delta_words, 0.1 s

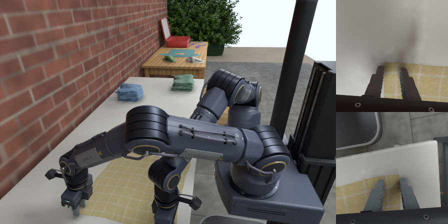R -11 643 444, 5 100 -1, -27 0 -96, 26. L -329 642 526, -17 98 4, 20 0 98, 26. Base. Camera 1457, -1 46 89, 100 3 0

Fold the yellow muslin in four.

R right 1 down 3 away 1 tipaway 0 close 8 L down 2 away 1 close 8 B500500500
